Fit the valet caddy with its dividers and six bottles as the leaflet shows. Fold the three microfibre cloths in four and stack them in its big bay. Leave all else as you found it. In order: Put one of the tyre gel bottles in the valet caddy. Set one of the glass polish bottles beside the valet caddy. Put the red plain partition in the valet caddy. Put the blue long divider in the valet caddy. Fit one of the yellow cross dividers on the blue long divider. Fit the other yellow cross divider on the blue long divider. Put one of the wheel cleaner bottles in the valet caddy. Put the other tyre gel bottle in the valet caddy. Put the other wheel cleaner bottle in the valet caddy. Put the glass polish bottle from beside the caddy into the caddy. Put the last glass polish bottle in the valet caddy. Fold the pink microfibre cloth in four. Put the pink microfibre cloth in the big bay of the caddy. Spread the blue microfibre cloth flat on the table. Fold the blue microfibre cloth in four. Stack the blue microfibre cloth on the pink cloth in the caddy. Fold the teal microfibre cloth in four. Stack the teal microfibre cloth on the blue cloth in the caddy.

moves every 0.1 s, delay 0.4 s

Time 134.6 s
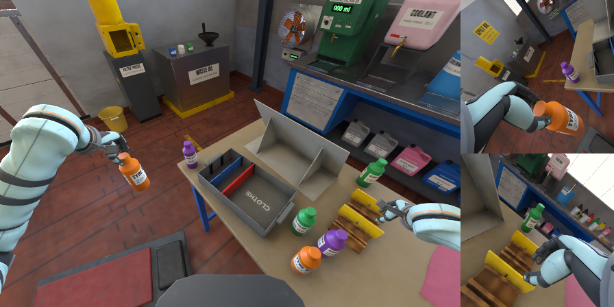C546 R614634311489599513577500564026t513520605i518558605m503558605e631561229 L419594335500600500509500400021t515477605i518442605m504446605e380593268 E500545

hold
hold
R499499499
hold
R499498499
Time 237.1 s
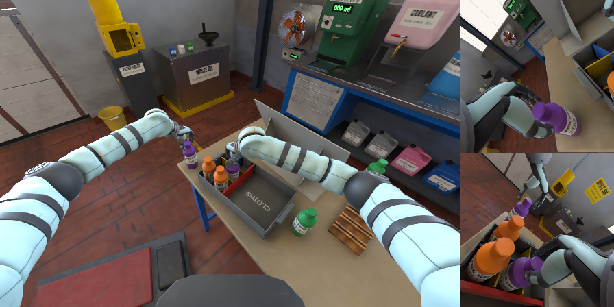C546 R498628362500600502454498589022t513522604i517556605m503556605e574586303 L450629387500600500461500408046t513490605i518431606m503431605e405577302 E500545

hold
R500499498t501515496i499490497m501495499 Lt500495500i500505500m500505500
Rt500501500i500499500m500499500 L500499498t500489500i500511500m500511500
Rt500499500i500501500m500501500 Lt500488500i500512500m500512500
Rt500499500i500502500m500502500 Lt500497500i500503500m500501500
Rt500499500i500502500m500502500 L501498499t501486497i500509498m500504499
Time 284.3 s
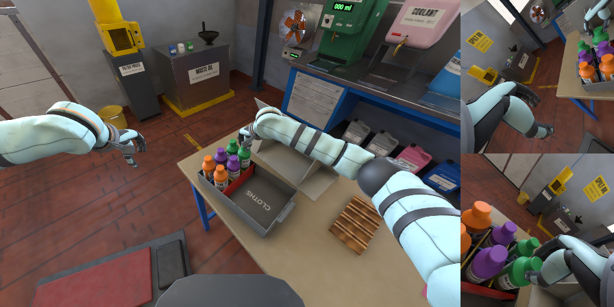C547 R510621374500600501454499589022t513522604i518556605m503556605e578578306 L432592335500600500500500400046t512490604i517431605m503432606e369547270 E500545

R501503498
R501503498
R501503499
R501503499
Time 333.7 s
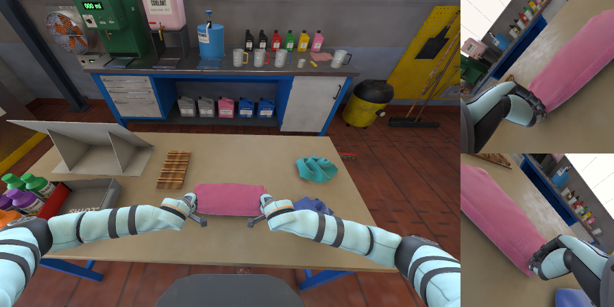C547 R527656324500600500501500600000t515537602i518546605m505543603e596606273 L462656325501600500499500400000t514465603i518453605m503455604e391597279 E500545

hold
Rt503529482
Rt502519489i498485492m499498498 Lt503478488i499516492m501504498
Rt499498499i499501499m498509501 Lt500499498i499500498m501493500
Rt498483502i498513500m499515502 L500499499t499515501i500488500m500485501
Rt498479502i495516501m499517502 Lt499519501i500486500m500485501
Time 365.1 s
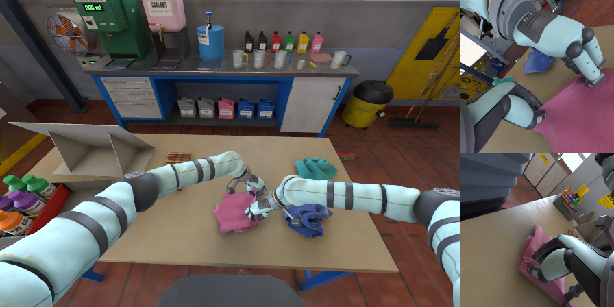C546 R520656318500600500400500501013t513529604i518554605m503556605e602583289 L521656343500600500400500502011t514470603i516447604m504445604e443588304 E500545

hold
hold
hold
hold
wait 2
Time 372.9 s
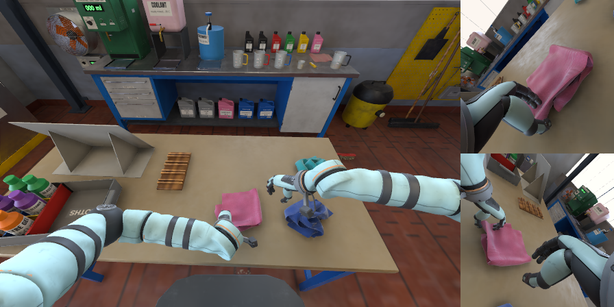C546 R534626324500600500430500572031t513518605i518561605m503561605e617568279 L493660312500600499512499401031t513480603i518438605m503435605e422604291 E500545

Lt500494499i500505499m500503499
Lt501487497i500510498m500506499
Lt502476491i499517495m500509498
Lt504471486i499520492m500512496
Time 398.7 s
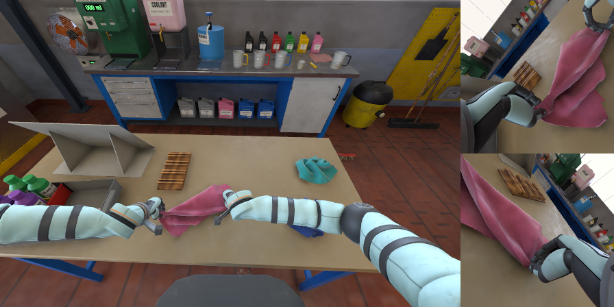C546 R495660332500600499470501595000t513537601i516548603m504548603e573603292 L434651319500600499496499400000t515463602i518451605m505455603e373569274 E500545

Rt504526484i499478489m500493497
Rt504527484i499477489m500492497
hold
Rt503528483
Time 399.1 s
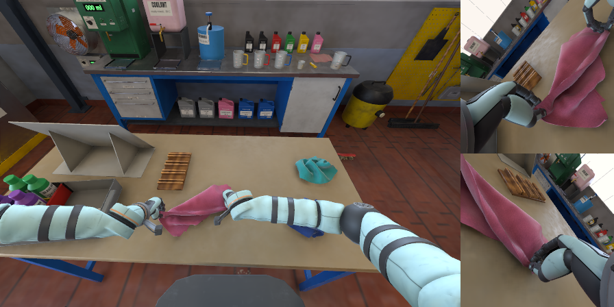C546 R495660332500600499470501595000t514538602i517548604m504545603e573603292 L434651319500600499496499400000t515463602i518451605m505455603e373569274 E500545

Rt503529482i498476488m500493496
Rm500492496
Ri498476487
Rt503530481i498475487
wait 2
Rm499492496
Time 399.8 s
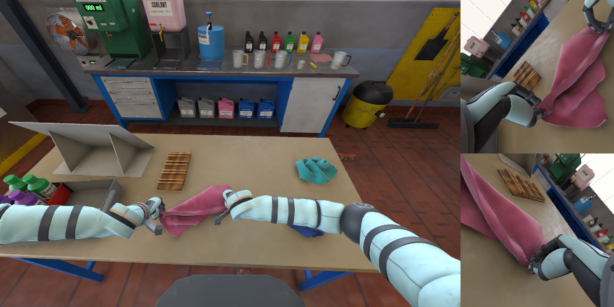C546 R495660332500600500470501595000t515537602i518547605m505542603e573603292 L434651319500600499496499400000t515463602i518451605m505455603e373569274 E500545

hold
Rt503531481
Ri498474486
R501496500501501500500t504531480 L501496500
R502491501501502500500t504531480 L501491503500498500500
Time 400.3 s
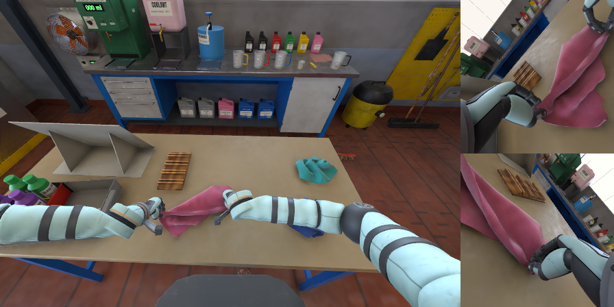C546 R495660332500600499470501595000t515537603i518547605m504542603e573603292 L434651319500600499496499400000t515463602i518451605m505455603e373569274 E500545

R503485501500503500500m502495497 L502485506500496500500
R504479502500504500500 L503481509501495500500
R505475503500505500500t504531480e503493505 L503478511501494500500
R505473503500505500500m499493496e502492506 L503477511500494500500
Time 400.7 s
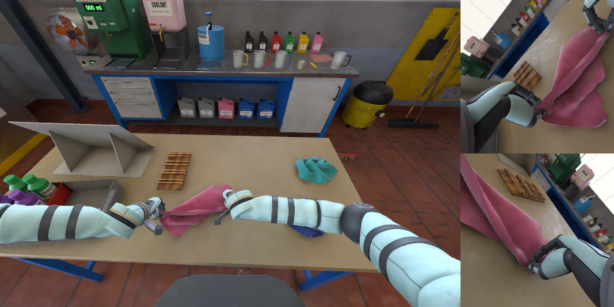C546 R495660333500600500471500596000t514538603i518547606m502539602e573603292 L434651319500600499496499400000t515463602i518451605m505455603e373569274 E500545

R505473504500505500500e501493505 L504476513500495500500
R505473504500505500500e501494505 L505477514500496500500
R505473504500505500500e501493506 L507478514500497500500
R506474506500505500500 L508479515t503472482
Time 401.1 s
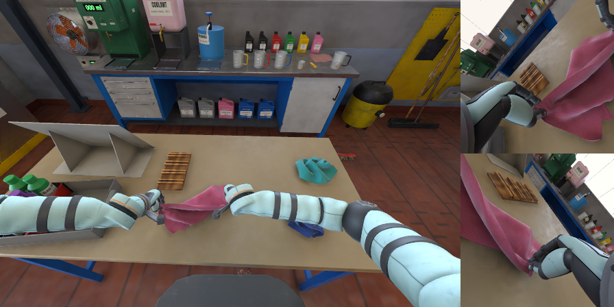C546 R496651334500600500476500597000t515538603i518547606m505540603e574601293 L435643323500600500503500400000t515463602i518451605m505455603e373566276 E500545

R508475508501504500500 L509480516
R509476509501503500500 L510481517
R511477511500503500500 L510481517501501500500
R512479513500503500500 L511482517501502500500e508490512
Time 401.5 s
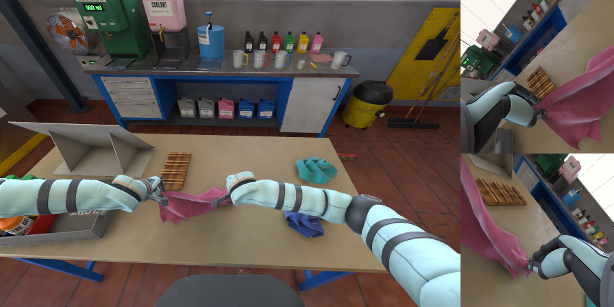C546 R498640336500600500484500599000t515538603i518547606m506540603e575598295 L437634330500600500510500400000t515463602i518451605m505455603e375561280 E500545

R512480513500503500500 L511482517500502500500
R512480514500503500500 L511482517500502500500
R513481514500502500500 L511483517501502500500
R513481515500502500500 L511484517501502500500
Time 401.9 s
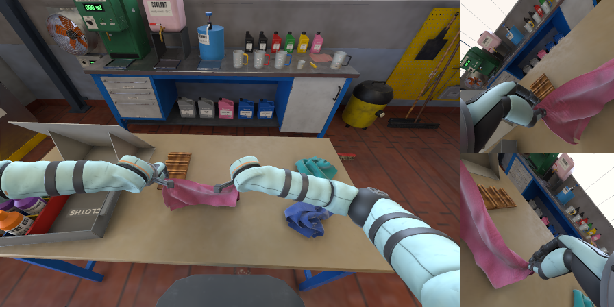C546 R502630341500600500489500599000t515538603i518547606m506540603e577594298 L441626338500600500509500400000t515463602i518451605m505455603e378558285 E500545

R513481515501503500500 L512484518500502500500
R513483516 L512485519500502500500
R514484517500502500500 L512487519500502500500
R514486518500503500500 L512489520501502500500
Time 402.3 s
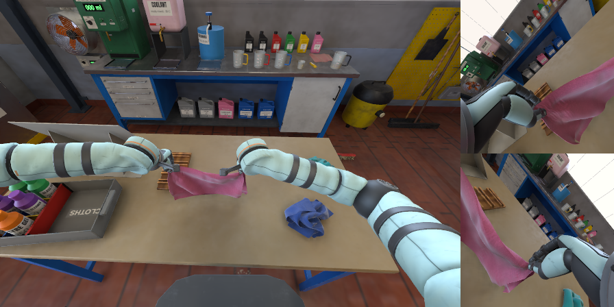C546 R507621347500600500493500600000t515538603i518547606m506540603e579589300 L445619346500600500506500400000t515463602i518451605m505455603e382554290 E500545

R514487518 L512490521501502500500
R514488519500502500500 L513490521500502500500
R514490518500503500500 L512491519500502500500
R512491516 L510492517
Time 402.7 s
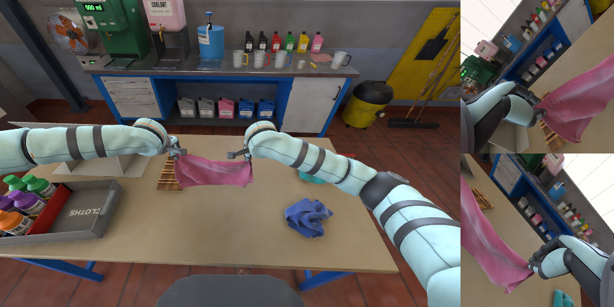C546 R513614355500600500497500600000t515538603i518547606m506540603e581584302 L450613355500600500503499400000t515463602i518451605m505456603e387552295 E500545

R510492513501501500500 L509493514501501500500
R508494510 L507494510
R506496506 L504496506501501500500
R503497502500501500500 L502497502
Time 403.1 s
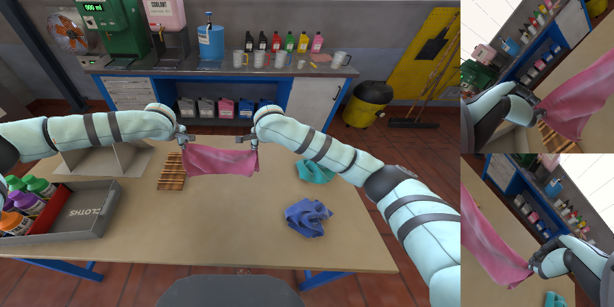C546 R518610364500600500501500600000t515538603i518547606m506540603e582580303 L455609364500600499500499400000t516463602i518451605m505456603e393552300 E500545

R500498499
hold
hold
hold
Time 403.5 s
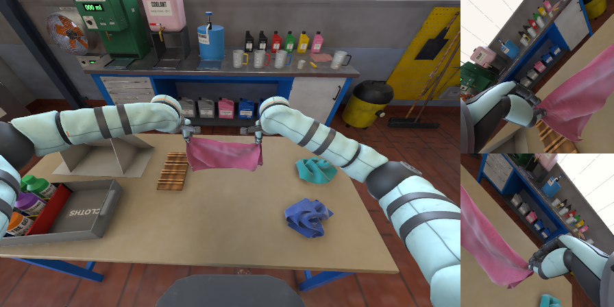C546 R522608369500600500502500600000t515538603i518547606m506540603e583578304 L458607370500600500499500400000t516463602i518451605m505456603e397552303 E500545

hold
hold
hold
R501503500 L499503500
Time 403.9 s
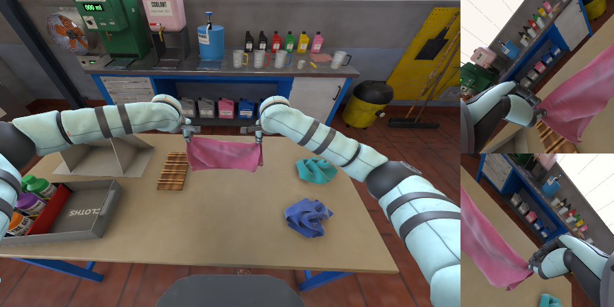C546 R522608369500600500502500600000t515538603i518547606m506540603e583578304 L458607370500600500499500400000t516463602i518451605m505456603e398552303 E500545

R502507502 L498508502
R502511504 L498511504
R503514504 L497514504m499508496
R503516504500499499500 L496516504
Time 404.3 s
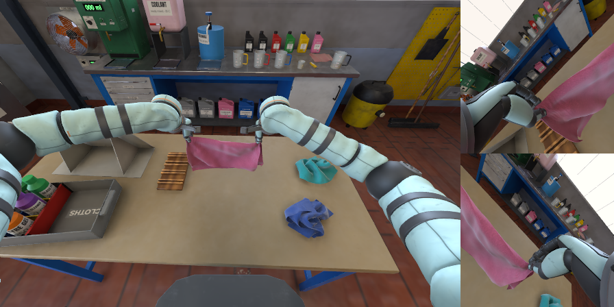C546 R522608369500600500502500600000t515538603i518547606m506540603e583579304 L458607370500600500499500400000t516463602i518451605m505456603e398553303 E500545

R503517503 L497517503
R503517500 L498517500t503471482i498527486
R502518496 L499517497
R501517493 L498517494e501506500
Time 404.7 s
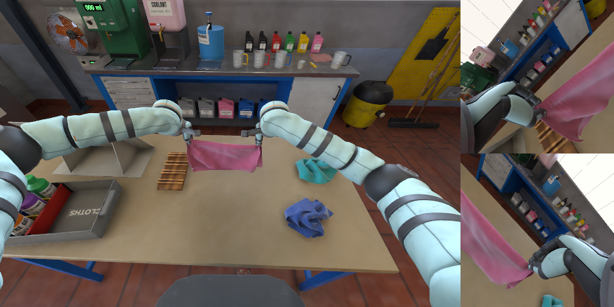C546 R523614371500600500502500600000t515538603i518547606m506540603e582581303 L457614372500600500499500400000t515463602i518451605m504457603e398557303 E500545

R501516491 L498516491m501506497e500507499
R501515489 L499515489t503471482i498528485
R501513487 L500514487
R501512485e506506494 L499513485
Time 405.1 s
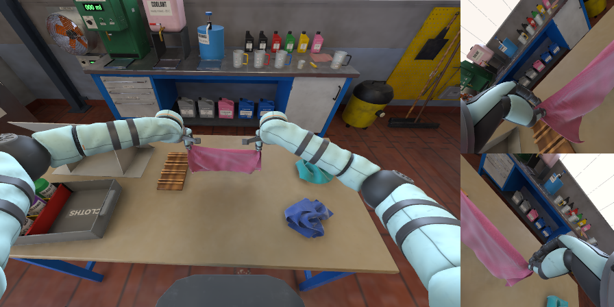C546 R524622371500600500501500600000t515538603i518547606m506540603e582585301 L456622372500600500498500400000t515462602i518451606m503458602e399561303 E500545

R501512484 L499512484t503471481i498529485
R501511484 L499511484m502506497
R501511484 L499511483
R501511483 L499511483
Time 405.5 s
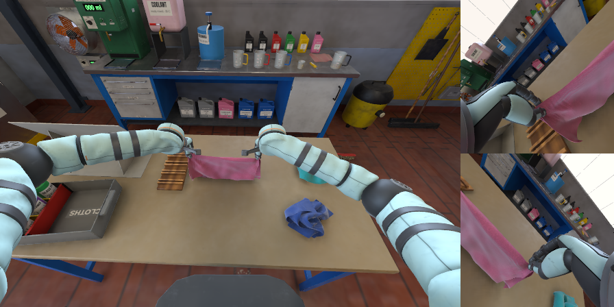C546 R524629367500600500501500600000t515538603i518547606m506540603e583588298 L456629368500600500498500400000t515461602i518450606m503459602e398564302 E500545

R501511483 L499510484m500507496
R501511484 L500510483
R501511484 L499511483
R501510483 L499510483
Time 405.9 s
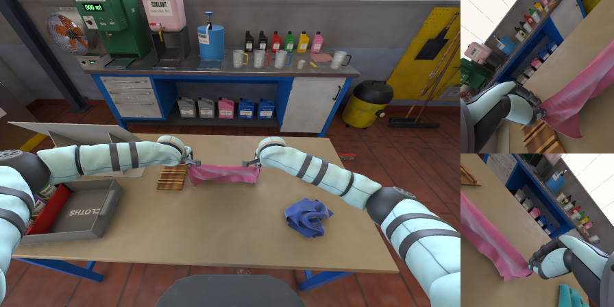C546 R524635361500600500501500600000t515538603i518547606m506540603e586592295 L456635362500600500498500400000t516462602i518450606m505458603e395567299 E500545

R501510482 L499510483
R500510482 L499510483e497505496
R501509483 L499510482e497504496
R501509483 L499509482
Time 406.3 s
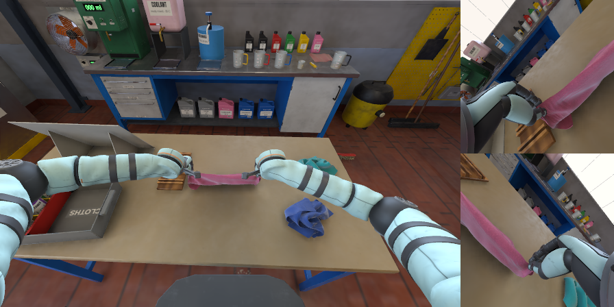C546 R524640354500600500501500600000t515538603i518547606m506540603e588596291 L456640355500600500498500400000t516462602i519451606m506458603e394571297 E500545

R501509483 L499509482
R500509482 L499509482
R500508482e504505492 L499508482
R500508481e504504492 L499508481
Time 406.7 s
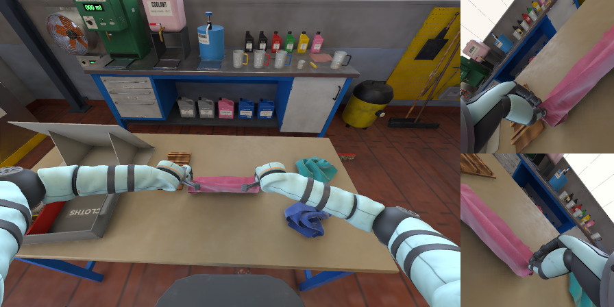C546 R524646346500600500501500600000t515538603i518547606m506540602e590600286 L456646347500600500498500400000t517462602i519451606m506458603e392575294 E500545

R501507481 L499507481
R501507481 L499507481
R501507481 L499507481
R501506481 L499506481
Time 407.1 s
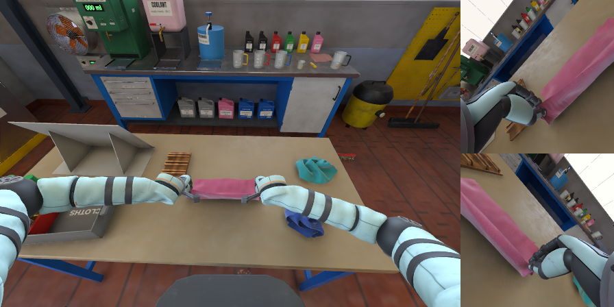C546 R523650339500600500501500600000t515538603i518547606m506539602e591602283 L456650340500600500498500400000t517462602i519451606m506458603e390578292 E500545

R501506481 L499506481
R501506483 L500505482
R501505485 L499505485e499504497
R500503489 L499504488
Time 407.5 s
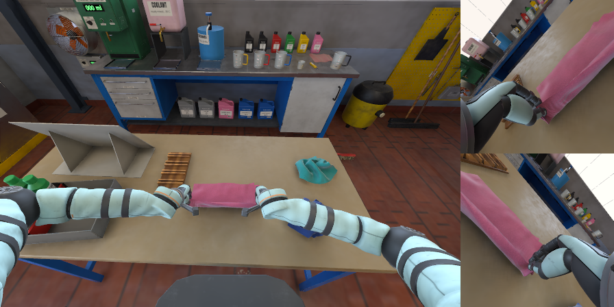C546 R523654331500600500501500600000t515538603i518547606m506539602e592605278 L456654332500600500498500400000t517462602i519451606m506458603e389581288 E500545

R501502492 L499502491
R501500495i497473485 L499500495
hold
hold
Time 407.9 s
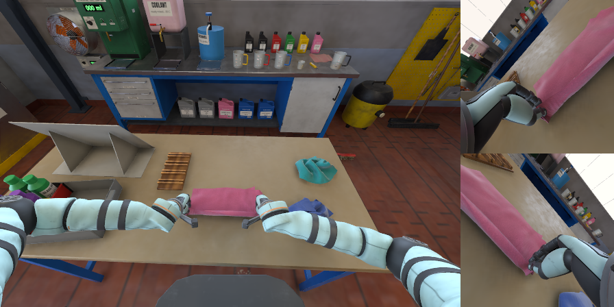C546 R523657324500600500501500600000t515538603i518548606m506539602e593608274 L456657325500600500498500400000t517462602i519451606m506458603e388584286 E500545

hold
R500499495e501498500 L500499495
R499499492 L501499492
R500498494 L500499494499499500500
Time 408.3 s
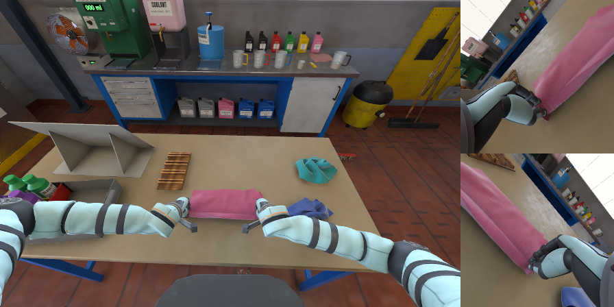C546 R523657322500600500501500600000t515538603i519547606m506539602e593609273 L455657323500600500498500400000t517462602i519451606m506458603e387585285 E500545

L500499497
hold
hold
Rt503531480i497474485m498494496 Lt502471481i497527486
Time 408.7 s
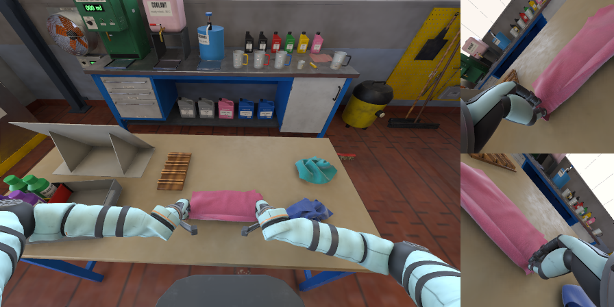C546 R523658320500600500501500600000t515538603i519547606m506539602e593609272 L456658321500600500499500400000t516462602i519451606m506458603e387586284 E500545

Rt501521488i498482491m498499498 Lt500481489i498520490m498502497
Rt499499499i499499498m498511502 Lt497502499i499503497m498491501
Rt498482502i500511500m499517503 Lt496518502i499490499m498483502
Rt499478502i502513499m499518503 Lt497522502i500489499m499481503
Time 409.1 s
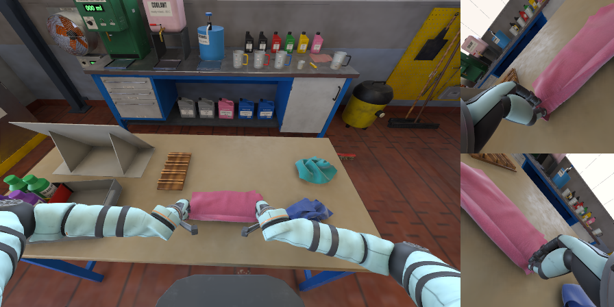C546 R523658320501600500501500600000t515538603i519547606m506539602e593609272 L456658321500600499499499400000t516462602i519451606m506458603e387586284 E500545

Rt498479502i501512500m500517502 Lt497521502i500488500m499485502
Rt499491500i500505500m500508501 Lt499509501i500495500m500494500
Lm500499500
Rt500501500 Lt500499500
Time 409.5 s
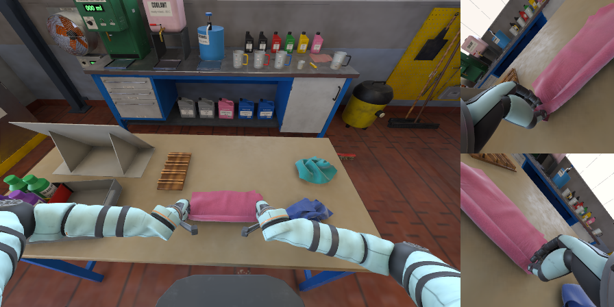C546 R523658320501600500501500600008t514531604i517553605m504550604e593609272 L456658321500600499499499400010t514469603i518447605m504447604e387586284 E500545

Lm500501500
Lm500501500
hold
hold
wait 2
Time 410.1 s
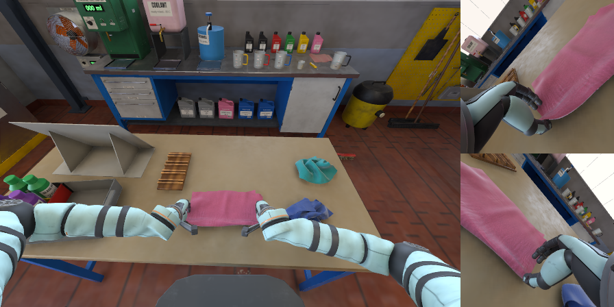C546 R523658320501600500501500600031t513518604i518561605m504561605e593609272 L456658321500600499499499400031t512482604i518439605m503439605e387586284 E500545

R500499499
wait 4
R501493497500500501500 L499493496
R502486495 L498486494501501501500
R503481495501498501500 L499481496501503501500
R505478496501496500500 L500477499501505500500
R508476501500493500500 L501476505500508500500
R510476506500489500500e519476512 L502476510500511500500e495474508
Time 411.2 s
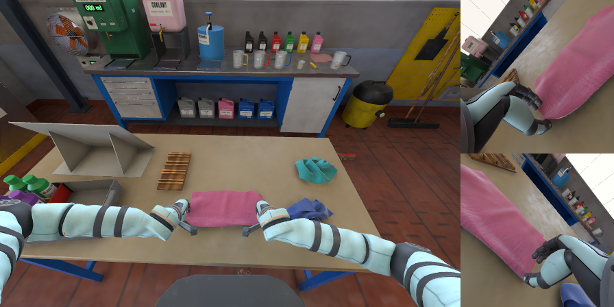C546 R523656319500600500501500600030t513518604i518561605m504561605e594609272 L455656320500600499499499400031t512482604i518439605m503439605e387585284 E500545

R511477509500488500500 L502476513500512500500
R511477509499488500500 L502476514500512500500
R511477508500487500500 L503476514500513500500
R511477508500487500500 L502477513500513500500
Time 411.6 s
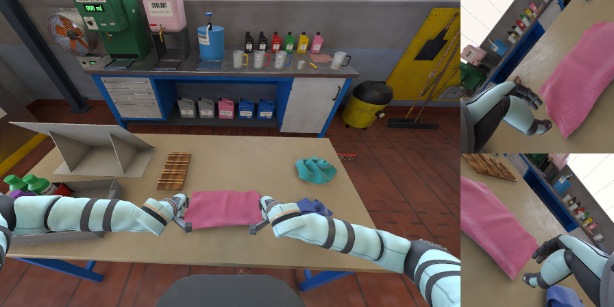C546 R526647320499600501493499600030t513518604i518561605m504561605e598605272 L455647322499600501489500401031t512482604i518439605m503439605e384579285 E500545

R510478507500489500500 L502479511500511500500
R508481506500491500500 L502481510500509500500
R507485505500493500500 L501485508500507500500
R505489504500495500500 L501489505500505499500
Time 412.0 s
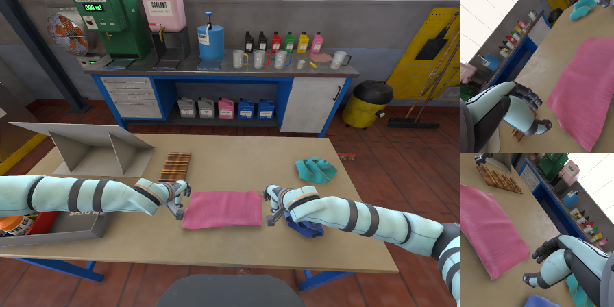C546 R531636324500600500471500596030t513518604i518561605m504561605e609590277 L456635329499600501467500405030t512482604i518439605m503439605e381565288 E500545

R502494501500497500500 L500493502500503500500
hold
R500498499 L500499499
hold
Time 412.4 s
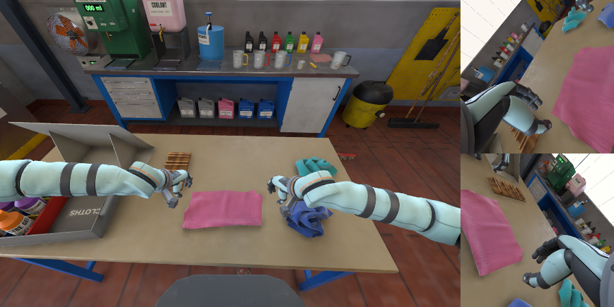C546 R534630327500600500461500592030t513518604i518561605m504561605e613584277 L457630332499600500458500409030t512482604i518439605m503439605e381560289 E500545

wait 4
R499500498 L500499498
hold
hold
hold
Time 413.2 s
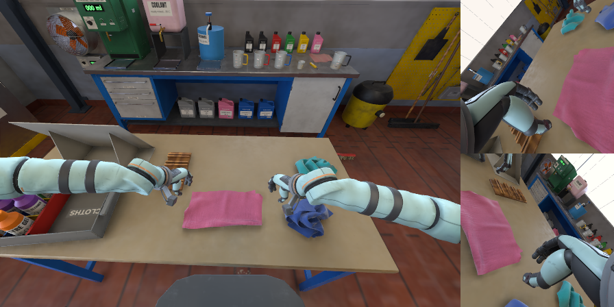C546 R534629327500600500459500591030t513518604i518561605m504561605e613582277 L457629333499600500456500410030t512482604i518439605m503439605e381558289 E500545

R499500499500496500500 L507501500500503500500t500501500i500499500m500499500
R497501498500492500500t500499500 L515502502500507500500t500502500i500498500m500497500
R496502497500490500500 L521503502500510500500
R495503496500487500500i500501500 L525504503500512500500t500503500i500497500m500497500
R495504496500485501500 L528505503500513500500t500503500m500498500e519503517
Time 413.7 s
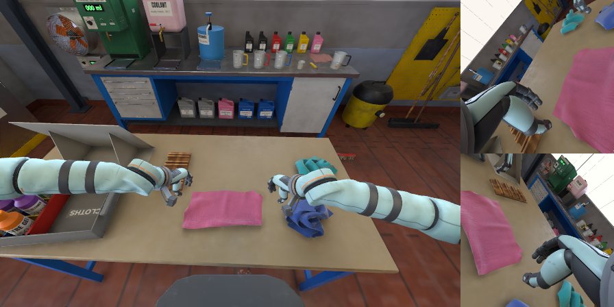C546 R534629327500600500459500591030t513518604i518561605m504561605e613582277 L457629333499600500456500410030t512482604i518439605m503439605e381559289 E500545

R495504495500485500500 L530505503500514499500i500497500m500498500e521501518
R494504495500485500500 L530505504500514499500t500503500i500497500m500497500
R494504496500485500500t500499500m500501500 L529505504500514500500
R493503496500485500500 L529505503500514500500t501504500i500497500m500497500
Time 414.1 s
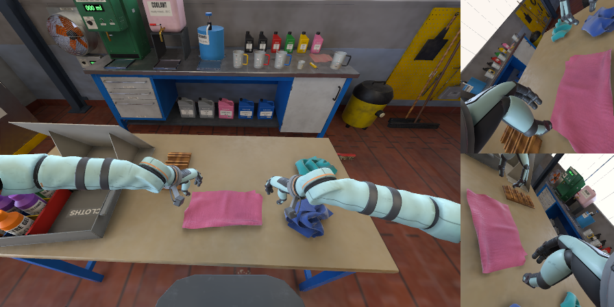C546 R532631326500600500443500582031t513517604i518561605m504561605e614581278 L467631334499600500442500419036t512485604i518436605m503436605e389561296 E500545

R493504495500485500500 L530505503501514499500
R494504495500485500500 L529505503500514499500t500504500i500496500m500496500
R494504496500485500500i500501500 L529504504500514500500t500502500i500498500m500498500
R494504496500485501500 L529505504500514500500t500504500i500496500m500496500
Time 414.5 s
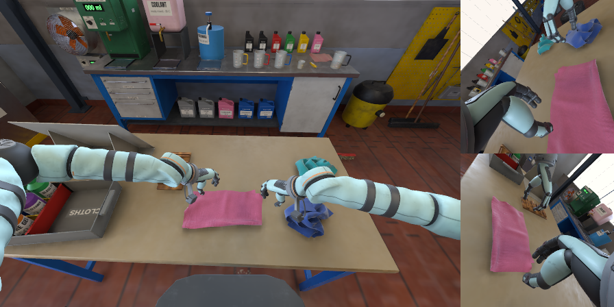C546 R530633324500600500427500569032t513517604i518562605m504561605e614579279 L479634336499600500427499431041t512487604i518433605m503433605e396561301 E500545

R494504496500485500500t500499500m500501500 L529505503500514500500t500502500i500498500m500498500
R493504495500485500500 L529505503501514499500t500504500i500496500m500496500
R493505495500485500500 L529505503501514499500t500502500i500498500m500498500
R493507496500485500500 L529505503500514500500t500505500i500496500m500496500
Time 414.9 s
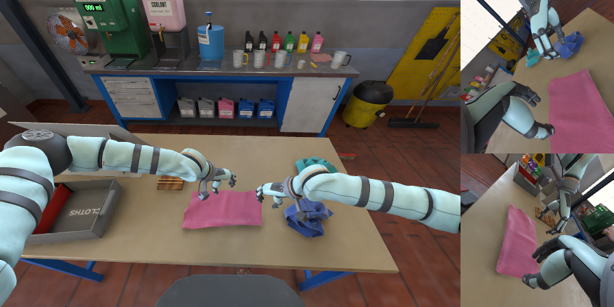C546 R527635323500600500413500550033t512517604i518562605m504562605e613578281 L492637338500600500414500449048t513491604i518430605m503430605e409561308 E500545

R493508495500484500500i500501500 L528505504500514500500t500502500i500498500m500498500
R493510495500484500500 L528506503501514500500t500505500i500496500m500496500
R493513496500485500500 L526509503501513500500t500502500i500498500m500498500
R494518497500488500500 L521516502500510499500t500504500i500497500m500497500
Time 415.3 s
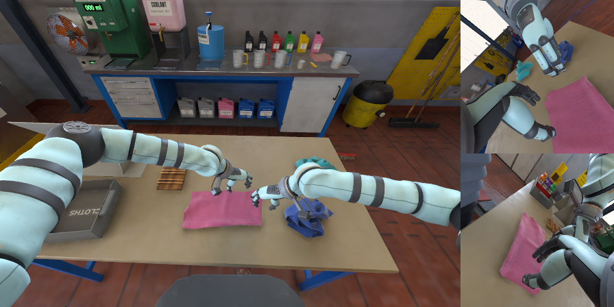C546 R524639321499600500403500526034t512516604i518563605m503563605e609577285 L507640340500600500404500471056t513495604i518426605m503426605e427561313 E500545

R496523497500491499500 L514522500500507499500t500502500
R497524497501495499500 L506524499
R498522498501498500500 L501522499501501500500
R499516498 L499517499
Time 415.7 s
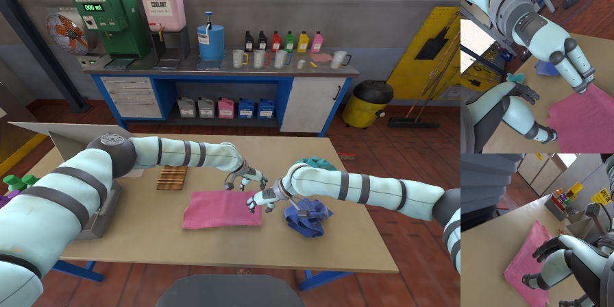C546 R521645319499600500400499503035t512516604i518563605m503563605e605581288 L520645342500600500400500491063t513498604i518423605m503423605e439573311 E500545

R499511498 L498511499
R500505500 L499505498
R499501499
R499499499
